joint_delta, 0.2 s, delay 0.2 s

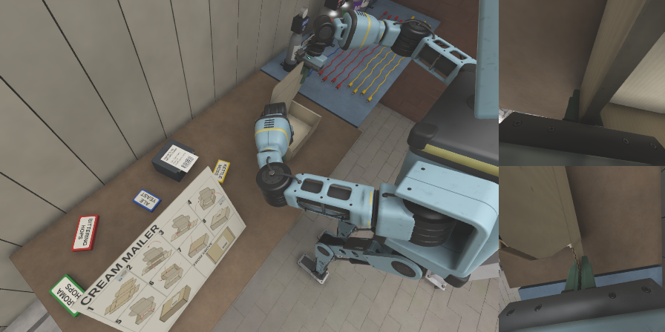R joints 107 26 -89 70 95 -81 -54, 600 -138 175, 2 19 -98, 99 13 4, 2. L joints 84 23 -81 79 87 -96 62, 446 111 27, -40 -4 -92, 13 -99 -1, 10. Torso joints 459. Base. Camera 206 652 858, 31 -41 -86, -71 -70 7

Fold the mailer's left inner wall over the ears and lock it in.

R497503502506500506491498 L486484498450516494474499 T499 B500500500
